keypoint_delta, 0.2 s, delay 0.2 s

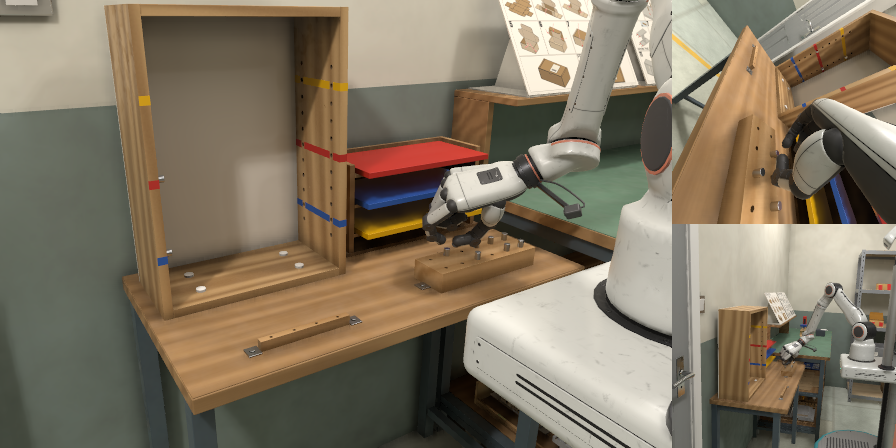R 218 417 1022, -29 88 38, -95 -23 -20, 4, tips 24 48 155, 25 85 157, 9 62 106, -14 57 94, -31 56 84. Base. Camera 480, 0 35 94, 100 0 0

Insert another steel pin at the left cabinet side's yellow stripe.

R500509498498500499506502502t500500499i500500500m500500500r500500500l500500500
